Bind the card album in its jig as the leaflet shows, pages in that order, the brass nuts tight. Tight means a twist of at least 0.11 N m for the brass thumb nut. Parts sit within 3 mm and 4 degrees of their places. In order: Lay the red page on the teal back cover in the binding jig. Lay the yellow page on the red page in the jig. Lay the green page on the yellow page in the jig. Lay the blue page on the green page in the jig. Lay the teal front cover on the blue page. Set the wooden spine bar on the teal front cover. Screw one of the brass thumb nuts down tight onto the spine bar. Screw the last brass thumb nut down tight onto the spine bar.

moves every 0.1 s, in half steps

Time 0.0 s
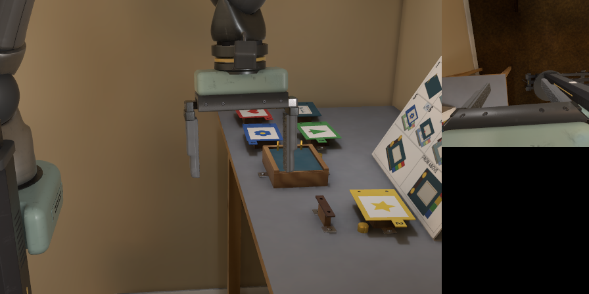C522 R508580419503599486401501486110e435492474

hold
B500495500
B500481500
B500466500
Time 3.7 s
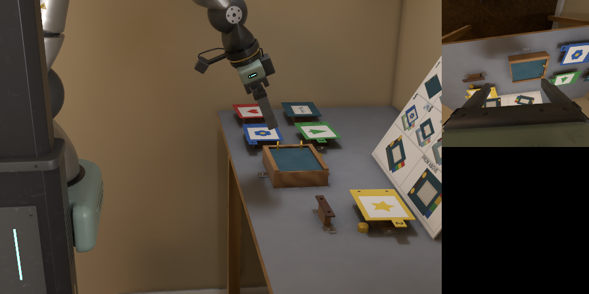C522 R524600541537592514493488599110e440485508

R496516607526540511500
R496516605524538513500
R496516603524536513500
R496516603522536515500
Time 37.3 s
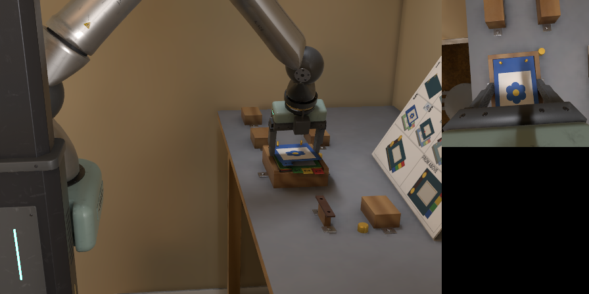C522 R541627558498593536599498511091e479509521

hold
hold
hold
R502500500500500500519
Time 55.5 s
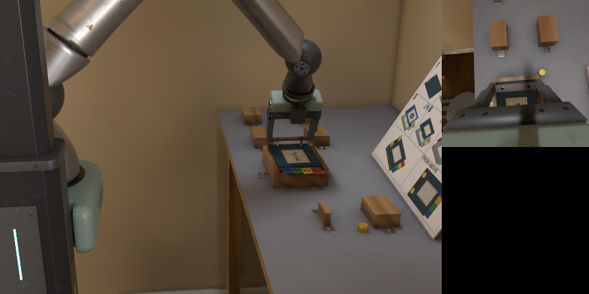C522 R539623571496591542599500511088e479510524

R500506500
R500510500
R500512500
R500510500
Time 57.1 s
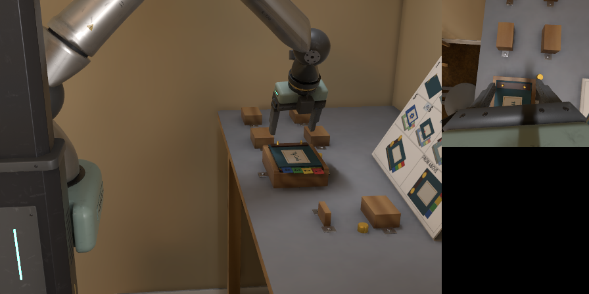C522 R541618572488592537594499533087e480511525

R526492511485406492490
R526498515486400488500
R526500513488400485489
R528500510492400485500
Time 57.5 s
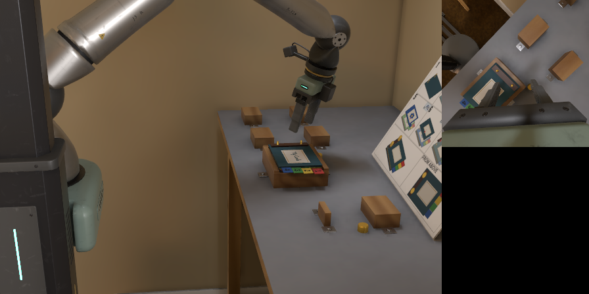C522 R547617575477597513547500588066e486522532

R526500513496400482490
R526500511500400482500
R526502511502398482489
R528508512504398483500
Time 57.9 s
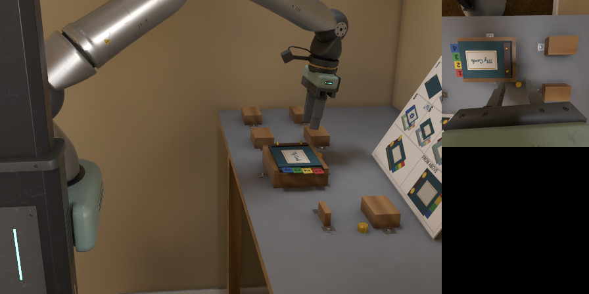C522 R553617577487599497471499596045e488526536

R526512513508402485492e506502487
R526520511510410487500e511502478
R521528507511424488500e513506480
R511538507505452493500e515512488
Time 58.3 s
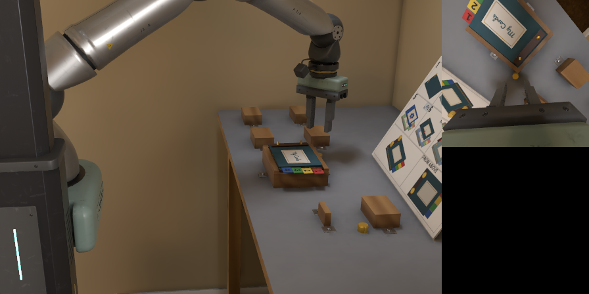C522 R558622580499600499417500556037e490528532

R506538501502478498500e512516496
R502522502
R500508500
hold
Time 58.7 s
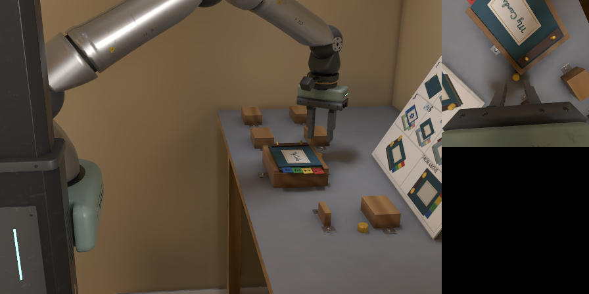C522 R559627580500600500412500548037e492530532

hold
hold
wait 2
R500518502502500500500
R501536504
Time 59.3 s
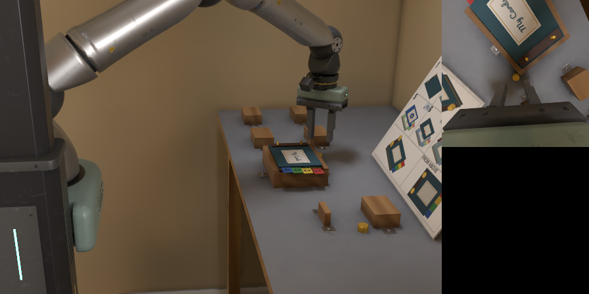C522 R559628580501600500412500548037e492530532

R500546502
R500546500
R500538500
R500528500
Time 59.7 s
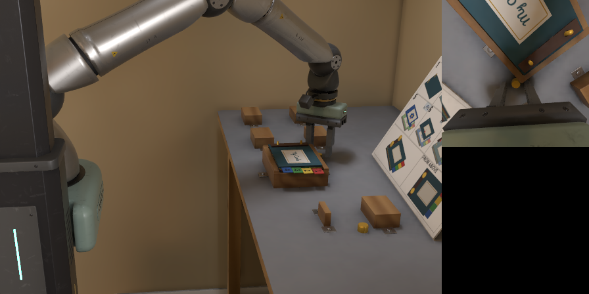C522 R559638580500600501412500548037e494535534

R500514500
hold
hold
R500500500500500500476
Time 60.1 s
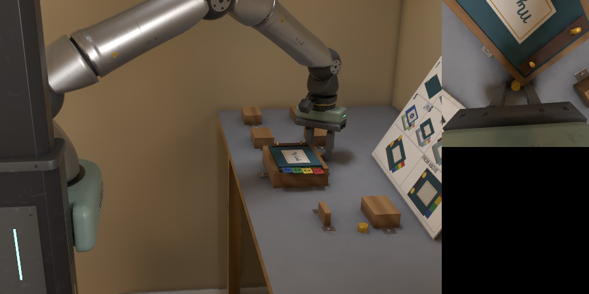C522 R559639580501600501412500548037e494536534

hold
hold
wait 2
R500498500500500500493
R500498500500500500504
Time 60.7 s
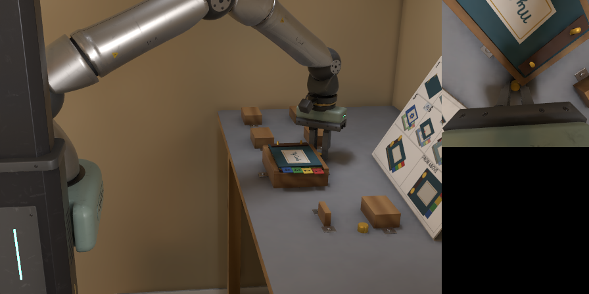C522 R559639580500600501412500548019e494536534

hold
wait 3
R500480500
R500454500
R500428500
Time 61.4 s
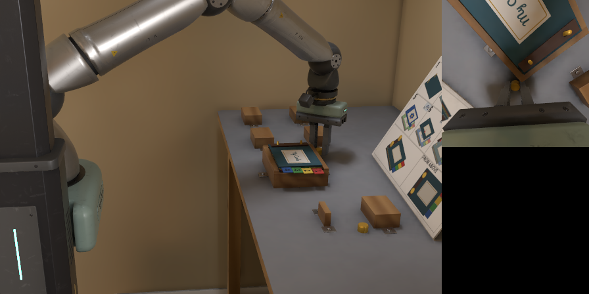C522 R559634580501600501412500548019e493533533

R498420500500494502500
R496430497500474502500
R493450493500448500500
R488468489500424500500
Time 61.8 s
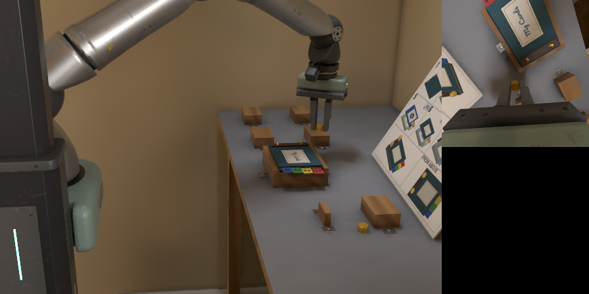C522 R558620580500600501404500529019e490526530

R484480488498408500500
R486488486500402500500e505488463
R484492488500400500500e509492460
R484496486500400500500
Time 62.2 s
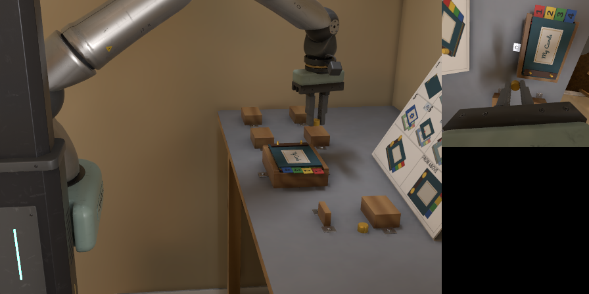C522 R554616577500600501410500457019e491523522

R484498488500400500500
R484500486500400502500
R484500486500400502500
R484500488500400500500
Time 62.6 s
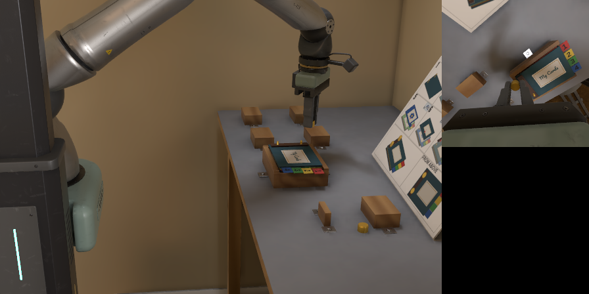C522 R551616574499600500465500406019e492522515

R484502488500400500500
R484502486500400500500
R484504486500402500500e511508462
R484506488500406502500
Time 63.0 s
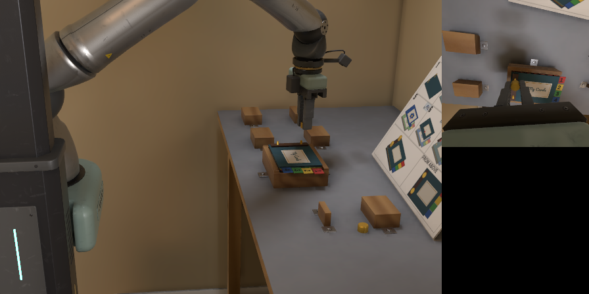C522 R547617571500600499539500408019e494523508

R487510490500416502500
R491512493502440500500
R496514497502466500500e511516480
R500510498500486500500e510516487
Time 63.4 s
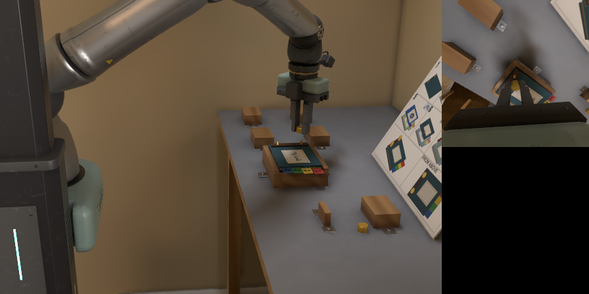C522 R545619569499600500577500436019e496525502

R500504498
hold
hold
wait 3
R500500502
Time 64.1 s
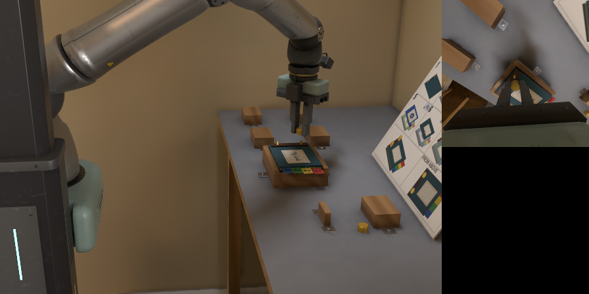C522 R545620569499600500578500437019e496526502

R503504506
R505508507
R505508507
R503508506
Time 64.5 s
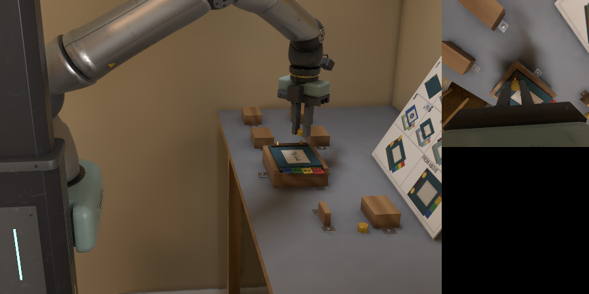C522 R546621571499600499578500437019e497527503

R503508504
R502510502
R502510502
R500508500
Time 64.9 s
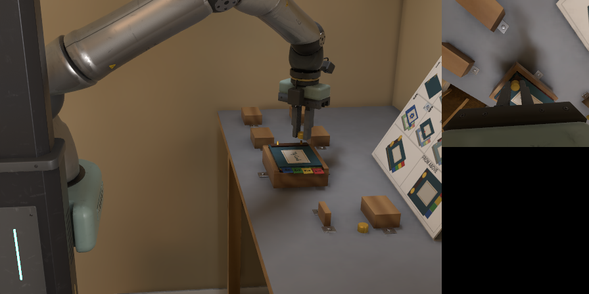C522 R546623571499600500578500437019e498529504

R500508500
R500510500
R500510500
hold
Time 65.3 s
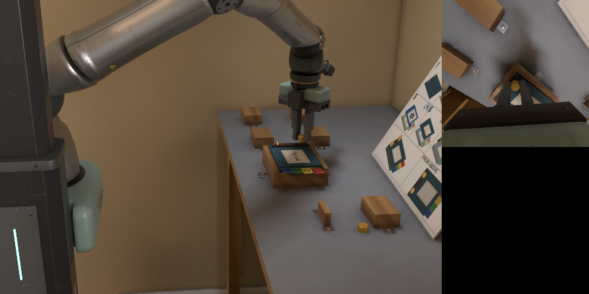C522 R546624571500600500578500437019e498529504

R498508498
hold
hold
R498492498
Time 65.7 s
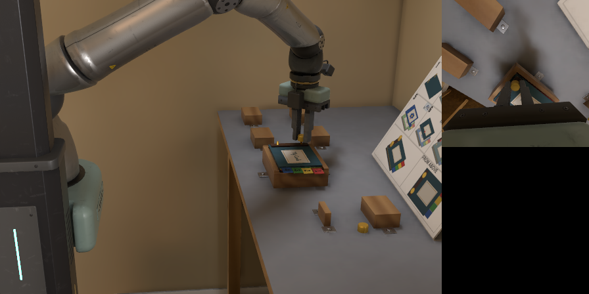C522 R546624571500600500578500437019e498529504

R498478498
R495476493500498500500
R490486487
R493494491
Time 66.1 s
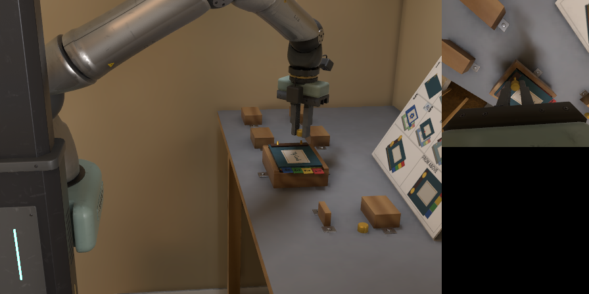C522 R545621569500600500578500438019e497526502

hold
hold
hold
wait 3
R502502502
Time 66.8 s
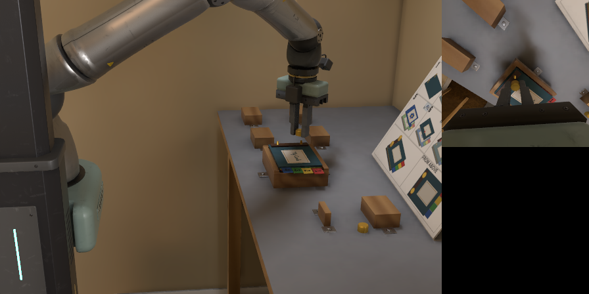C522 R545621569499600500578500438018e496526502

R504504503
R505506507
R505506507
R505504507
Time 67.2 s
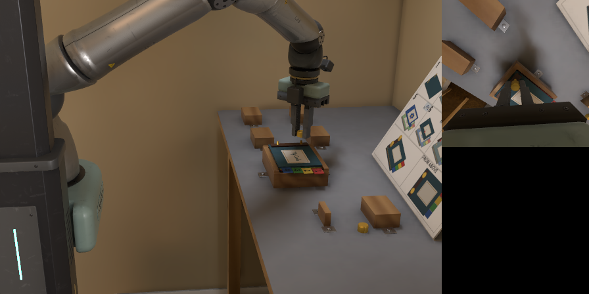C522 R546622571499600499578500438018e497528503

R504504503
R502506502
R500508502
R500508500
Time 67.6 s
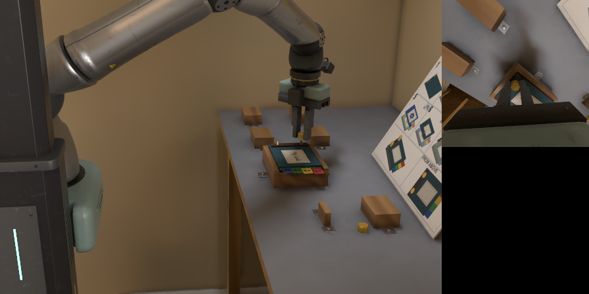C522 R546623571499600500578500438018e498529504

R500510500
R500510500
R500508500
R500506498
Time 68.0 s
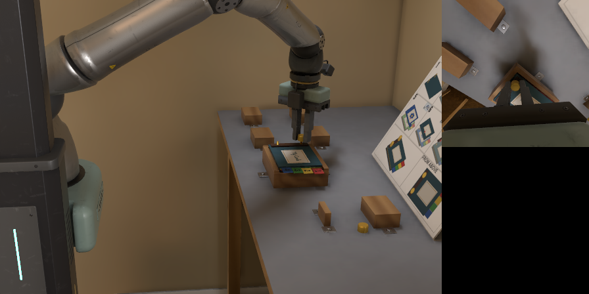C522 R546624571500600500578500438018e498529504

hold
hold
R500490500
R498476498
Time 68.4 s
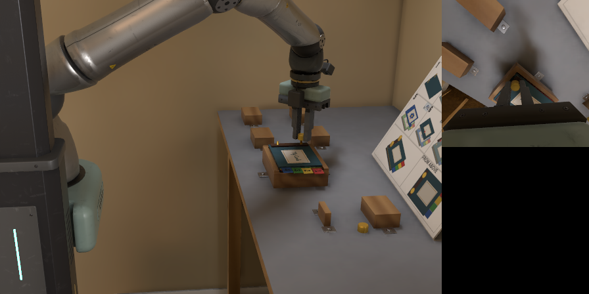C522 R546623571499600500578500438018e498529504

R495476493
R490486487498500500500e496490486
hold
R498500498
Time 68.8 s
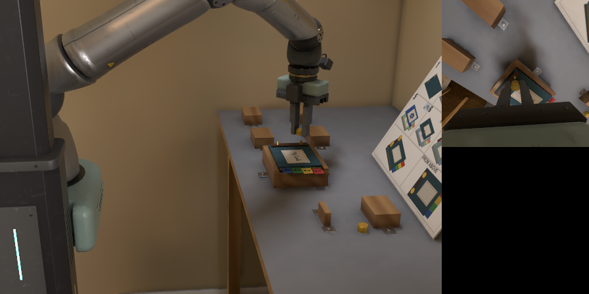C522 R545620569499600499578500438018e497527502

hold
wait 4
R502500502
R504504503
R505506507
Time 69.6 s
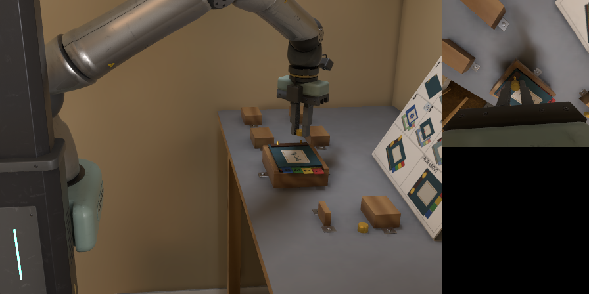C522 R545621570499600499578500438018e497527503

R505506507502500500500
R505504505
R504504503
R503508504
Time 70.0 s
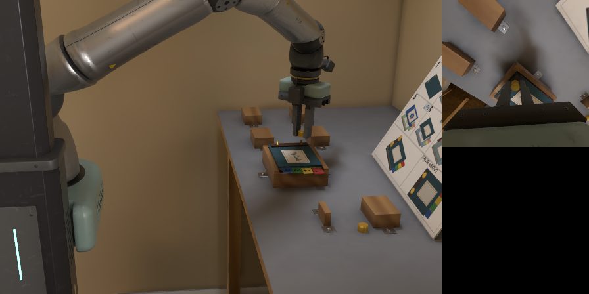C522 R546622571499600500578500438018e498529504

R500510500
R500508500
R500508500
R500510500
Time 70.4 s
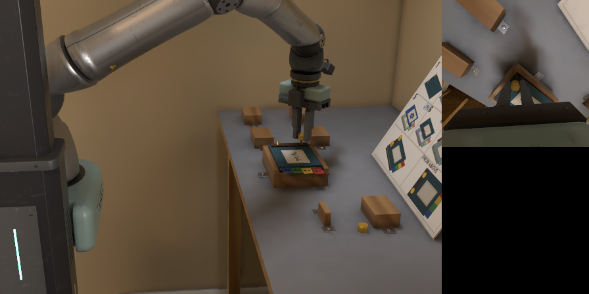C522 R547624571499600500578500438018e498530504

R500508500
hold
R500506500
hold
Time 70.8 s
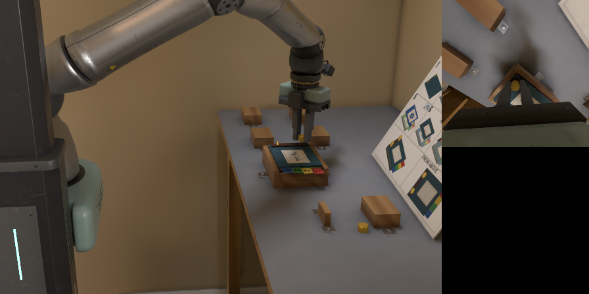C522 R547625571499600500578500438018e499530504

hold
R498488500
R498476498
R493476493500502500500
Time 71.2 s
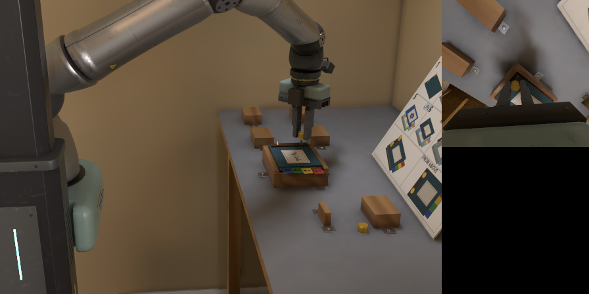C522 R546622571499600500578500438018e498528504

R490486489
R493494491
R497498496
hold
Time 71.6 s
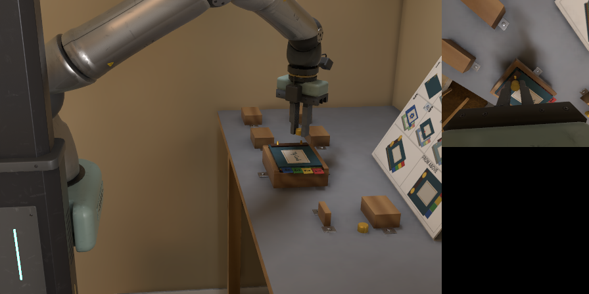C522 R545620570499600500578500437018e497526502

hold
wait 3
R502502502
R505504505
R505506507
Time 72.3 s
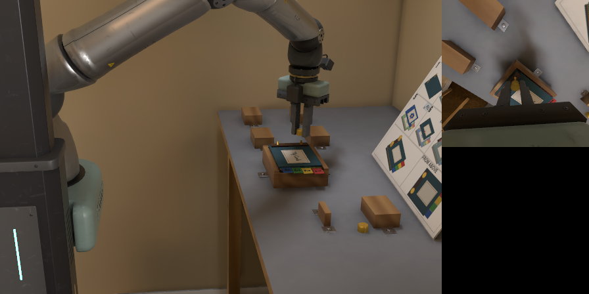C522 R545621570499600500578500437018e497527503

R505506507500500498500
R505506505
R504508503
R502508502
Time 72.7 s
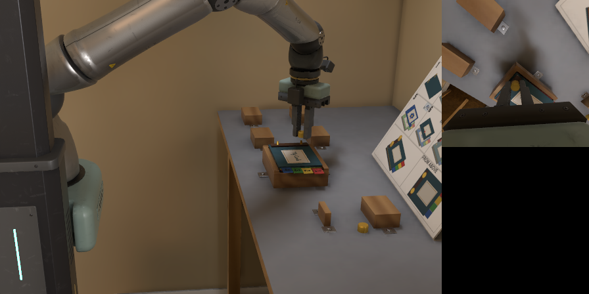C522 R547623571500600499578500437018e498528504

R500508502
R500508500
R500510500
R500510500
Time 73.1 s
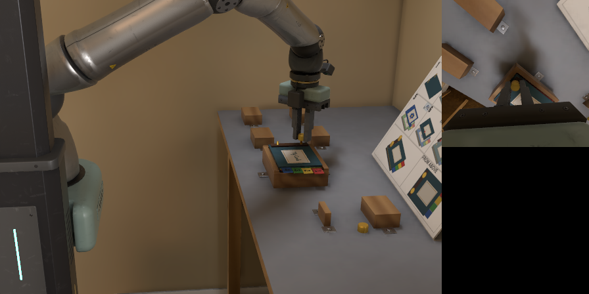C522 R547624571500600499578500437018e498529504

R498508500
R500506498
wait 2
R500490500
R498476498
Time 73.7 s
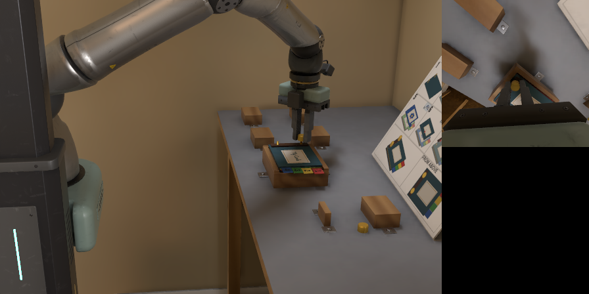C522 R547624571500600499578500437018e498529504

R493476493
R490486487498500502500
R495494491
hold
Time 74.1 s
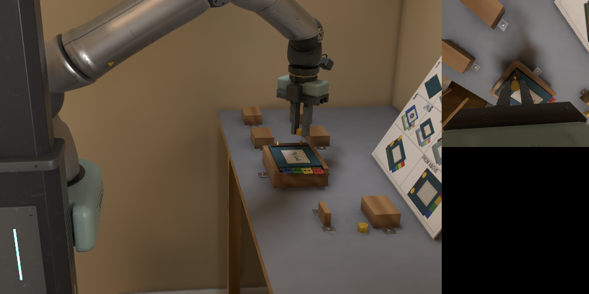C522 R545620570499600499578500437018e497526503

hold
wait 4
R500502502502498500500
R503506504
R505508505502500500500
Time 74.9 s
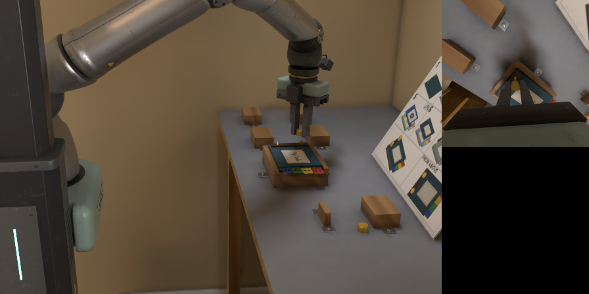C522 R545621570499600500578500438018e497527503

R503510506
R503508504
R502508502
R502506502
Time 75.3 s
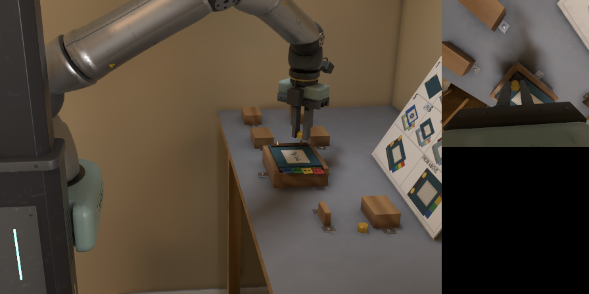C522 R546623571499600500578501437018e498528504

R500508500
R500508500
R500510500
R500510500
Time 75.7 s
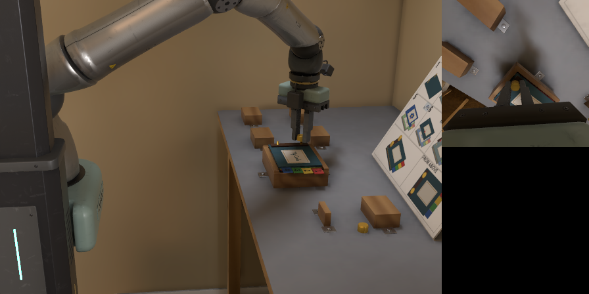C522 R546625571499600500578501437018e498529504

R500508500
R500506500
R500504500
hold
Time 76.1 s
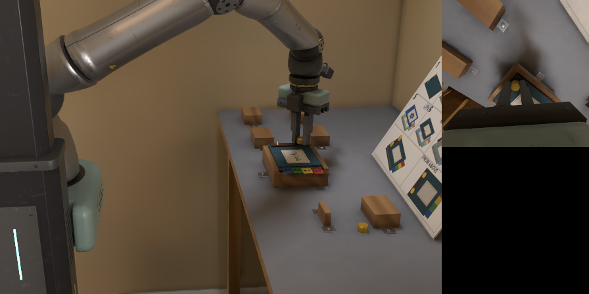C522 R546626571499600500578501437018e498530504

hold
R500504500500546500500e497496506
R500504500500592500500
R500504500500606500500
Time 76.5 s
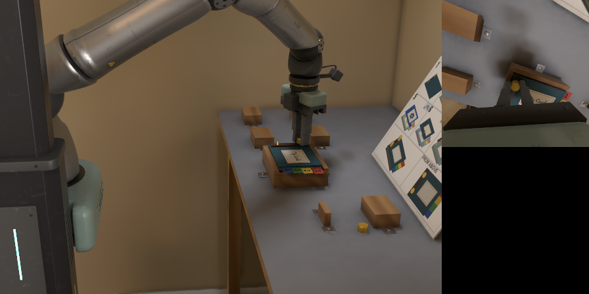C522 R546626571500600500544501410018e497528506

R500504500498608500500
R500504500498610500500
R500504500498610500500e485484526
R500504500498608500500
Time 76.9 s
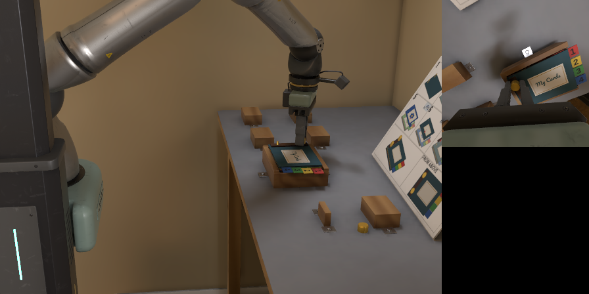C522 R546626571499600500464500407018e494524512

R500504498498608500500
R500504498498610500500
R500504498498610500500
R500504498498608500500
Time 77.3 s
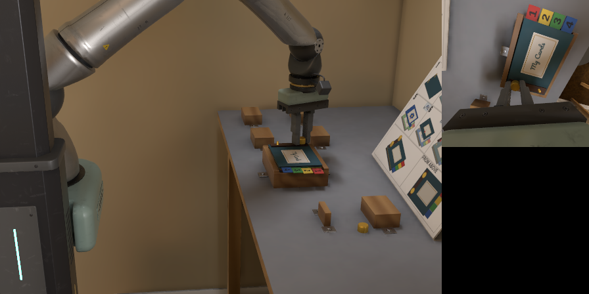C522 R546626571500600500407500463018e490520518

R500504498498608500500e485492526
R498504498498608500500
R498504498500610500500
R498504498500610502500
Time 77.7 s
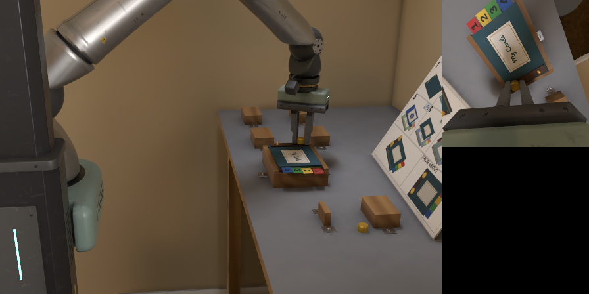C522 R546626571500600501410500543018e486518524

R498504498498610502500
R498504498498610502500
R496504499500608500500
R496504499500608500500
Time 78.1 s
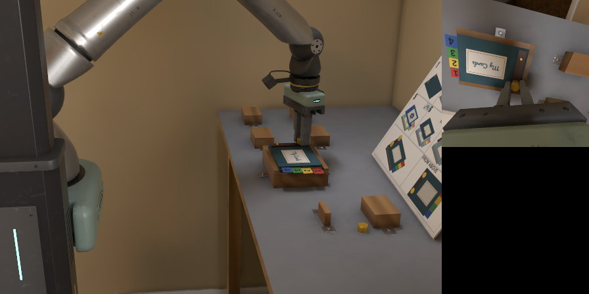C522 R546626571500600501470500595018e482517531

R496504499498610502500e486502528
R496504501498610502500
R496504501500608502500
R496504501500608500500
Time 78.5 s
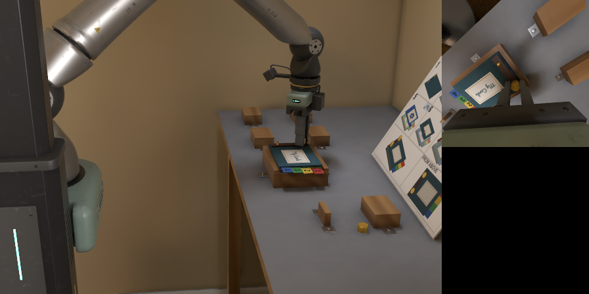C522 R546626571500600500550500587018e479517538

R496504501498610500500
R496504501498610502500
R496504503500608502500e488508528
R496504503500608500500
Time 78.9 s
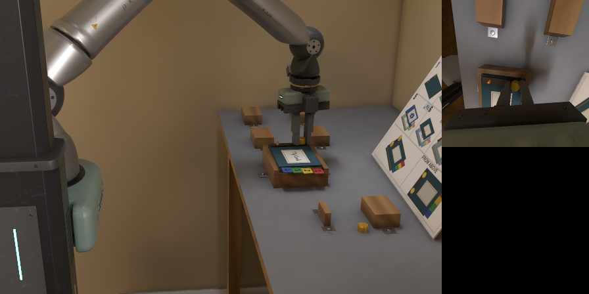C522 R546626571500600500597500522018e475518545

R496504503500610500500
R496504503500608500500
R498504502500608500500
R498504502498610500500
